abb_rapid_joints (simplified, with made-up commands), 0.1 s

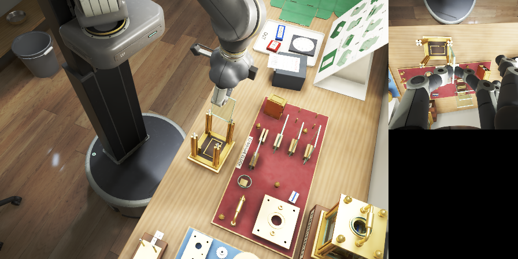R joints 30 20 37 116 -23 63 -109, 498 48 250, -10 10 -99, -20 97 12, 0, tips 0 -11 175, 30 94 176, 0 9 177, -30 103 173. Torso joints 872. Base. Camera 799 -410 885, -38 41 -83, 75 66 -1
MoveAbsJ [29.7,19.7,36.9,115.7,-23.3,62.6,-108.7], v10, fine, tool0;
g_MoveTo 0.0;
Set_thumb [0.0,-10.7,175.2];
Set_index [30.3,94.4,176.4];
Set_middle [0.0,9.5,177.3];
Set_ring [-30.3,102.8,173.5];
Set_torso [871.8];
Set_base [0.0,0.0,0.0];

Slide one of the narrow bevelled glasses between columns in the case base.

MoveAbsJ [30.7,18.1,37.4,118.0,-21.5,59.3,-108.7], v100, fine, tool0;
Set_thumb [0.0,6.6,166.8];
Set_index [30.3,94.3,176.5];
Set_middle [0.0,-17.1,162.8];
Set_ring [-30.3,107.8,170.1];
Set_base [-0.1,0.0,0.0];
